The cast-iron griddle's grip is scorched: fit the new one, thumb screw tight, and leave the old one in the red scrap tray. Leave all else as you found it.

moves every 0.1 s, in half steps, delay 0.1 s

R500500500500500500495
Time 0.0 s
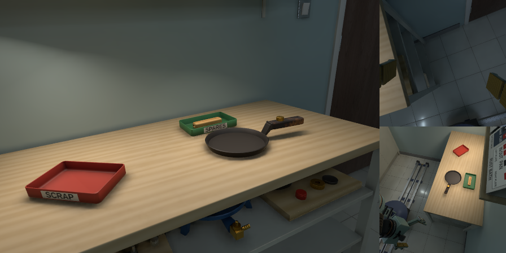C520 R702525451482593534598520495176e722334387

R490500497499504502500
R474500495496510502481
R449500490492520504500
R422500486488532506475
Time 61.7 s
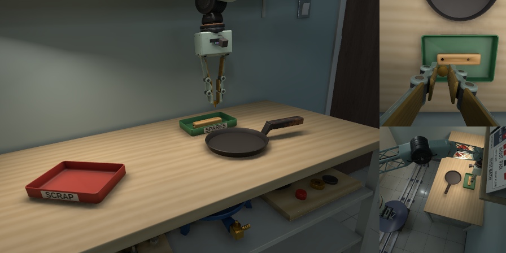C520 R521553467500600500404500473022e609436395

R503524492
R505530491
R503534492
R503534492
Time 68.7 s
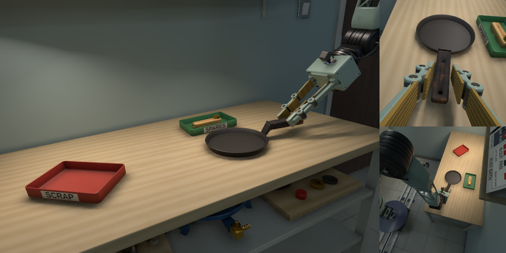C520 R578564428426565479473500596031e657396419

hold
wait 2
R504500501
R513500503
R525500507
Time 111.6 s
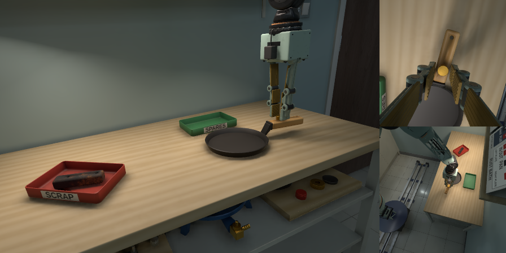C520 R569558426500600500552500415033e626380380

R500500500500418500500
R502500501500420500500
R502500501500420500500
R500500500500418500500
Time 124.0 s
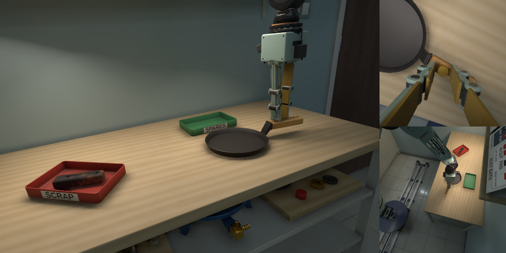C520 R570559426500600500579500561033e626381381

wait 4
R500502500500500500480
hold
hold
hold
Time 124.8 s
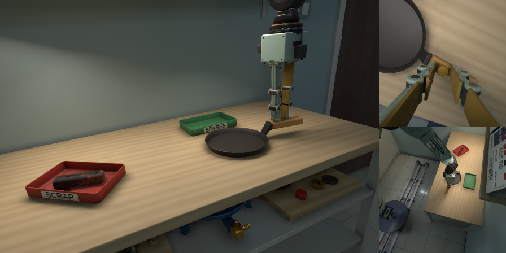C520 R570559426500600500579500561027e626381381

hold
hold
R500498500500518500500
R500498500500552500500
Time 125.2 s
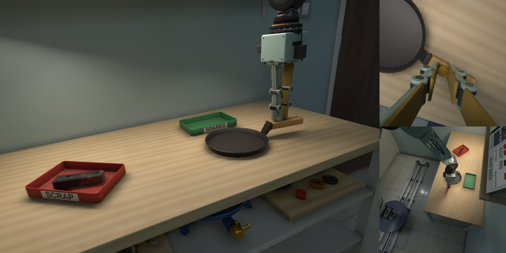C520 R570559426500600500580500560022e626381381

R500498500500574500500
R500498500500580500500
R500498500500582500500
R500498500500582500500
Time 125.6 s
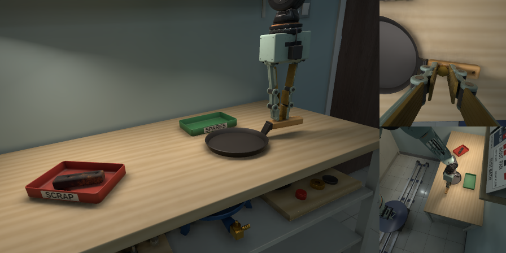C520 R570559426500600500600500510022e626381381

R500498500500582500500
R500498500500582500500
R500498500500582500500
R500498500500582500500
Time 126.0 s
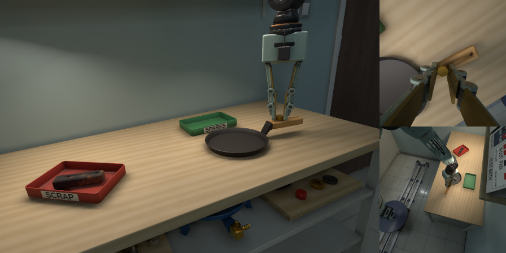C520 R570559426500600500587500451022e626381381

R500498500500582500500
R500498500500582500500
R500498500500582500500
R500498500500580500500
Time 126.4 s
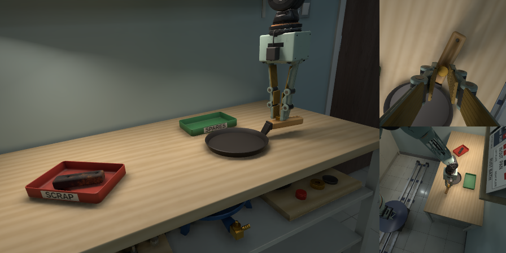C520 R570559426500600500542500409022e626381381

R500498500500580500500
R500498500500582500500
R500498500500582500500
R500498500500582500500
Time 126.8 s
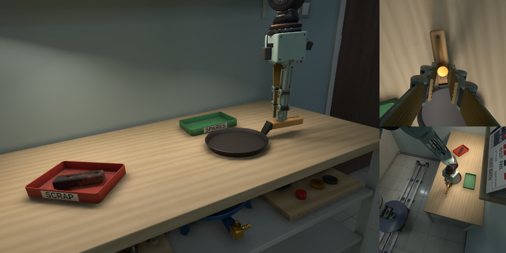C520 R570559426500600500483500402022e626381381

R501498498500582500500
R501498498500582500500
R500498500500582500500
R500498500500580500500
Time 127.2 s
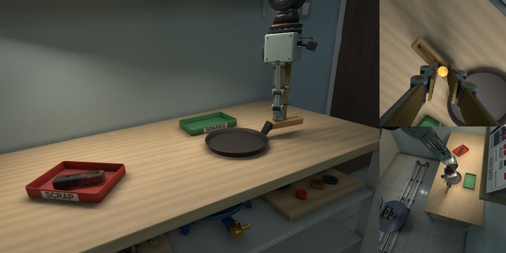C520 R570559426500600500429500430022e626381381

R500498500500582500500
R500498500500582500500
R500498500500582500500
R500498500500582500500
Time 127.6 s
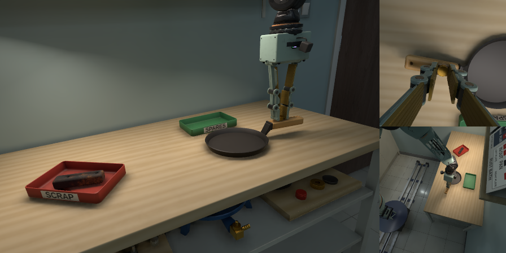C520 R570559426500600500401500483022e626381381

R500498500500582500500
R500498500500582500500
R500498500500582500500
R500498500500580500500
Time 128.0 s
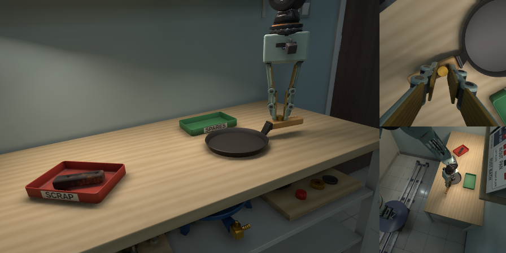C520 R570559426500600500410500543022e626381381

R500498500500582500500
R500498500500582500500
R500498500500582500500
R500498500500580500500
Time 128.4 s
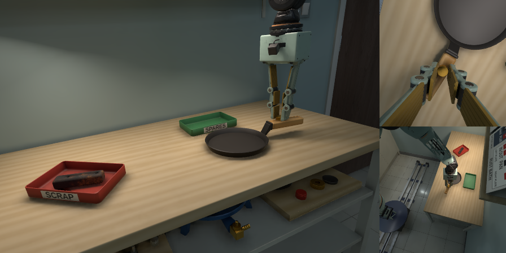C520 R570559426500600500451500587022e626381381

R500498500500580500500
R500498500500582500500
R500496500500582500500
R500496500500582500500
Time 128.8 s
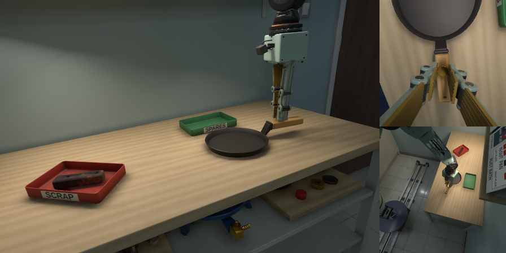C520 R570559426500600500510500599022e626381381

R499496502500564500500
R499496502500530500500
hold
hold
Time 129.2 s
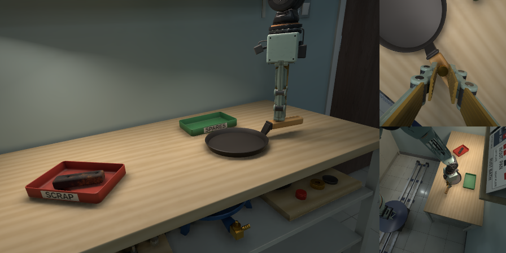C520 R570559426501600500545500589022e626381381

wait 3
R500494500
hold
hold
R500494497499502502511
hold
R500494500
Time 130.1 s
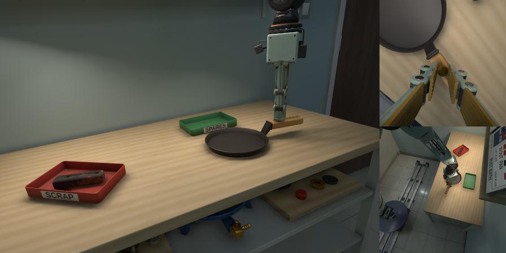C520 R570559426500600500545500589026e626381381

hold
R500502500500496500500
R500502500500472500500
R501500498500440500500
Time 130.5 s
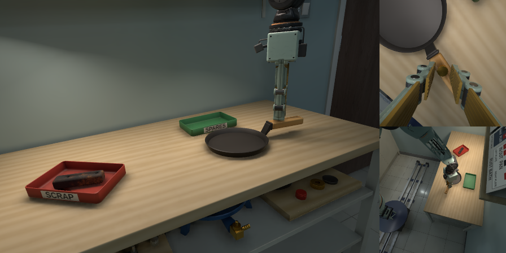C520 R569558426500600500538500593034e626381381

R500500500500422500500
R500500500500418500500
R500500500500418500500
R500500500500418500500
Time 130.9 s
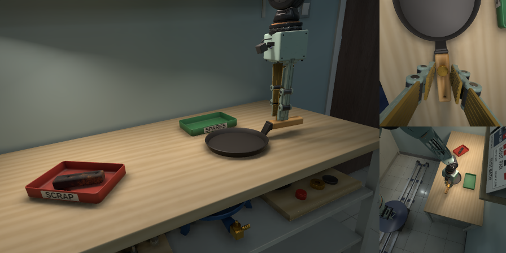C520 R570558426500600500479500598033e626381381

R500500500500418500500
R500500500500418500500
R500500500500420500500
R500500500500420500500
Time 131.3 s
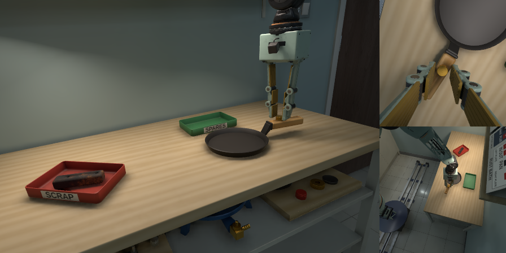C520 R570558426500600500427500568033e626380381

R500500500500418500500
R500500500500418500500
R500500500500418500500
R500500500500420500500
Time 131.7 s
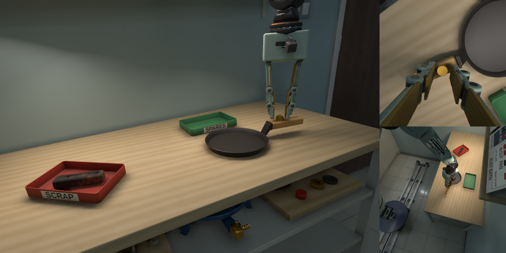C520 R569558426500600500401500513033e626380381

R500500500500420500500
R500500500500418500500
R500500500500418500500
R500500500500418500500
